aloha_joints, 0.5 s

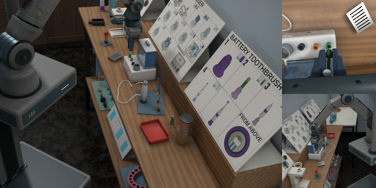R joints -76 39 -12 96 11 46 13, 272 500 915, 0 0 -100, -72 70 0, 12. Torso joints 528. Base. Camera 941 -789 1811, -32 71 -63, 88 47 8
[-1.318, 0.674, -0.210, 1.675, 0.185, 0.809, 0.227, 0.11, 0.528, 0.000, 0.000, 0.000]

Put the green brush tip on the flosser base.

[-1.328, 0.682, -0.217, 1.679, 0.176, 0.800, 0.237, 0.00, 0.528, 0.000, 0.000, 0.000]
